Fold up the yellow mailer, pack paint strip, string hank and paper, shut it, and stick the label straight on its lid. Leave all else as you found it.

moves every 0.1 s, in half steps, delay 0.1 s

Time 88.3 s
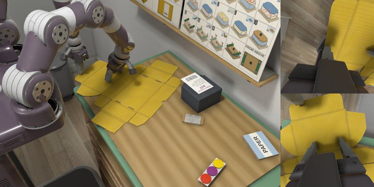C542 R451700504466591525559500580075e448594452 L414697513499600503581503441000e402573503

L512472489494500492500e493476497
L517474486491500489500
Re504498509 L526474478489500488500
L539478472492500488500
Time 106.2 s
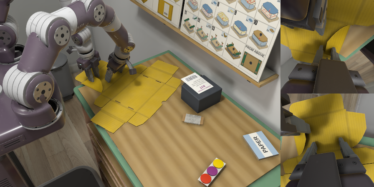C542 R451700504466591525560500580076e448593453 L431698499506600506441509419029e412573491

hold
hold
hold
hold
L501496497500500500505
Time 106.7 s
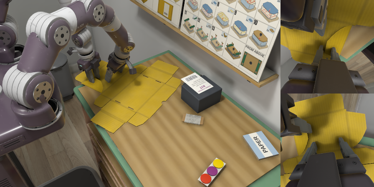C542 R451700504466591525560500580076e448594453 L432699500506600507442509419029e411575490

L498476494497500502500
L493456490493500504507
L489454488493500504500
L487464487495498503500
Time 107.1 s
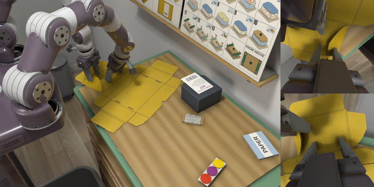C542 R451700504466591525560500580076e448594453 L431693498504600504441506419040e415566492

L487468487497498502500
L484468487498498504500
L483470485496498505500
Re499512498 L482476491494492502495e479478502
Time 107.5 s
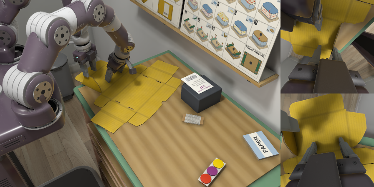C542 R451700504466591525560500580076e448593453 L428687496503600502442503418040e415561491

L483484504491478501500e469488511
L475488512490464499495e467492522
L477488520490458499500e470492530
L478498524491462501495
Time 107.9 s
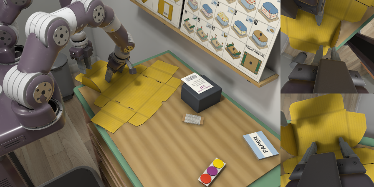C542 R451700504466591525560500580076e448594452 L424683497502600497459498409030e409557495

L476502526493462500500
L477500527493462500496
L476500526494462502500
L478502524494462502495
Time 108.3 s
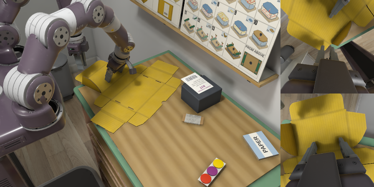C542 R451700504466591525560500580076e448594452 L420683503503600492482493402021e405558500

L478502524494462502500
L478500524493464500495
L480502523493464500500
L481502525496462501497
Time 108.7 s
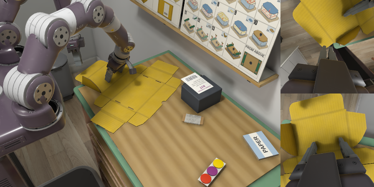C542 R451700504466591525560500580076e448594452 L414683510506599487514486402011e400558509

L483504521494462502500
L483508518493462500495
L485510517493462500500
L487516516496464501500
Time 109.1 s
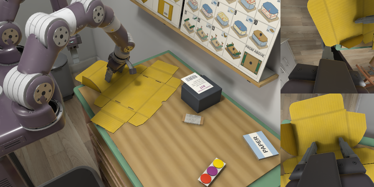C542 R451700504466591525560500580076e448594452 L411685514510598484538482409000e396560514

L487530513494464499500
L489542512495462496500
L493552507497462495500
L497556502497464495500
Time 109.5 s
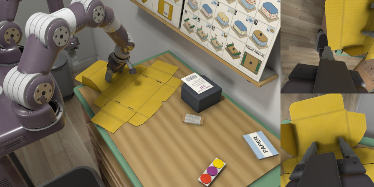C542 R451700504466591525560500580076e448594452 L408691518516597483562477425000e394566521

L499554498497468495500
L499542498498476497500
L499528498500488500500
L501514497
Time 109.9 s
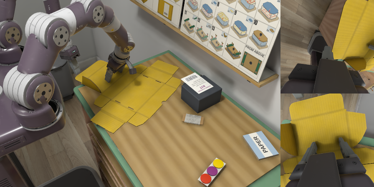C542 R451700504466591525560500580076e448594452 L408704519523596484577472443000e392580524

L501504497500500500500
hold
hold
hold
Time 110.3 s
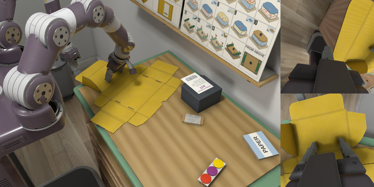C542 R451700504466591525560500580076e448594452 L408705518523596485578472443000e392580524

hold
hold
L501498497
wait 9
L502500499
hold
hold
L507496496
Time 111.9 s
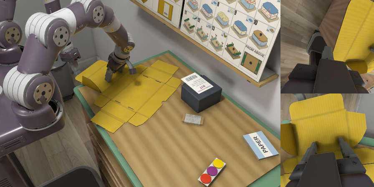C542 R451700504466591525560500580076e448594452 L408705518523596485578472443000e392580524

L516494492500502500500
L519494492
L514492493
L513486494
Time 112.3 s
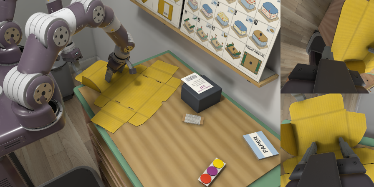C542 R451700504466591525560500580076e448594452 L410704517522596484577473443000e395580523

L513480494501500497500
L516476492
L519472489502500499500
L523468487503500501500
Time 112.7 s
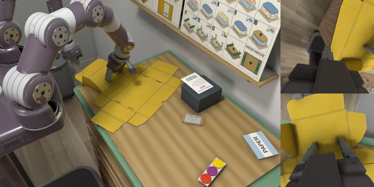C542 R451700504467591524559500580076e448594452 L411701516522596485577473442000e395576521

L528468484505500504500
L532468479508500509500
L537472476511500512500
L545480470509500511500e534480443
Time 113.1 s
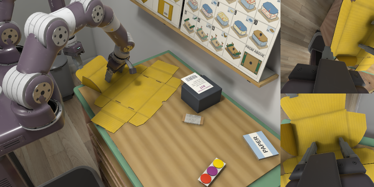C542 R451700504467591524559500581076e448594452 L415693514516598489579480441000e399568513

L548490468507500510500
L547504466
L545522467
L534534475
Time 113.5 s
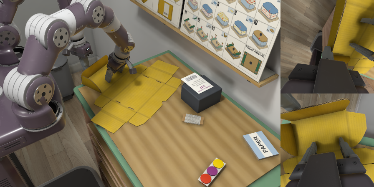C542 R451700504466591524559500581076e448594452 L424691507509599495580490441000e408565504

L520538484
L512532492
L505522497
L500512500
